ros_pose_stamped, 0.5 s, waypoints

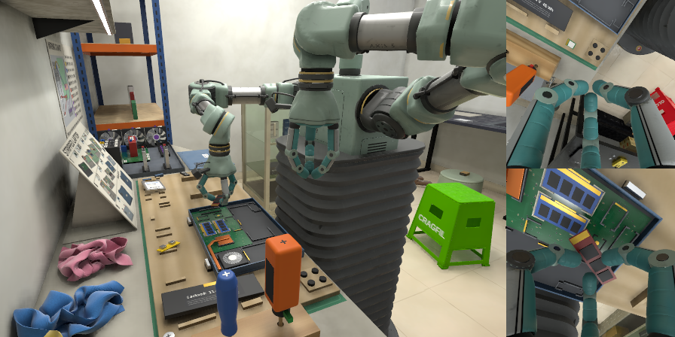R 428 -42 77, 2 -2 -100, -2 -100 1, 26, tips 0 -21 132, 20 11 133, -17 8 131. L 347 293 276, 0 0 -100, -50 -87 0, 7, tips 0 11 147, 10 -6 146, -10 -6 147. Base. Camera 657 737 467, -37 -87 -33, -92 40 0
right_pose: {position: {x: 0.4284, y: -0.0424, z: 0.0774}, orientation: {x: 1.000, y: -0.009, z: 0.010, w: 0.007}}
right_gripper: {position: 0.0259}
right_thumb: {thumb_x: 0.0000, thumb_y: -0.0209, thumb_z: 0.1315}
right_index: {index_x: 0.0199, index_y: 0.0113, index_z: 0.1327}
right_middle: {middle_x: -0.0172, middle_y: 0.0085, middle_z: 0.1310}
left_pose: {position: {x: 0.3475, y: 0.2934, z: 0.2763}, orientation: {x: 0.966, y: -0.258, z: -0.001, w: 0.001}}
left_gripper: {position: 0.0069}
left_thumb: {thumb_x: 0.0000, thumb_y: 0.0115, thumb_z: 0.1466}
left_index: {index_x: 0.0095, index_y: -0.0061, index_z: 0.1465}
left_middle: {middle_x: -0.0101, middle_y: -0.0056, middle_z: 0.1471}
base: {forward: 0.0000, left: 0.0000, turn_left: 0.000}

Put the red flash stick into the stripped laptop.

right_pose: {position: {x: 0.4025, y: 0.0126, z: 0.0515}, orientation: {x: 0.966, y: 0.259, z: 0.014, w: 0.009}}
right_gripper: {position: 0.0113}
right_thumb: {thumb_x: 0.0000, thumb_y: -0.0194, thumb_z: 0.1308}
right_index: {index_x: 0.0154, index_y: 0.0085, index_z: 0.1295}
right_middle: {middle_x: -0.0152, middle_y: 0.0095, middle_z: 0.1300}
left_pose: {position: {x: 0.3476, y: 0.2935, z: 0.2762}, orientation: {x: 0.966, y: -0.258, z: 0.000, w: 0.001}}
left_gripper: {position: 0.0068}
left_thumb: {thumb_x: 0.0000, thumb_y: 0.0118, thumb_z: 0.1466}
left_index: {index_x: 0.0096, index_y: -0.0062, index_z: 0.1457}
left_middle: {middle_x: -0.0103, middle_y: -0.0061, middle_z: 0.1468}
